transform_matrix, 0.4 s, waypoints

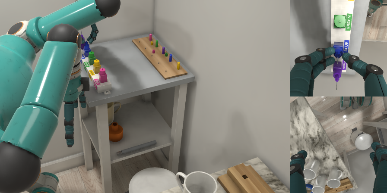R 331 -184 241, 0 0 -100, 0 100 0, 126, tips 0 -75 146, 12 74 147, -12 74 147. L 256 495 113, 1 0 -100, -91 -41 -1, 14, tips 0 16 145, 12 -15 146, -12 -15 146. Base. Camera 504 -875 847, 1 80 -60, 100 0 2
right matrix: -1.000 -0.001 0.001 0.331 -0.001 1.000 0.000 -0.184 -0.001 0.000 -1.000 0.241; gripper: 0.126; thumb: 0.000 -0.075 0.146; index: 0.012 0.074 0.147; middle: -0.012 0.074 0.147
left matrix: 0.414 -0.910 0.008 0.256 -0.910 -0.414 -0.004 0.495 0.007 -0.005 -1.000 0.113; gripper: 0.014; thumb: 0.000 0.016 0.145; index: 0.012 -0.015 0.146; middle: -0.012 -0.015 0.146
base: 0.000 0.000 0.000

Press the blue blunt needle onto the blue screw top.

left matrix: 0.414 -0.910 0.007 0.256 -0.910 -0.414 -0.004 0.496 0.006 -0.005 -1.000 0.113; gripper: 0.001; thumb: 0.000 0.009 0.145; index: 0.012 -0.009 0.146; middle: -0.012 -0.007 0.147
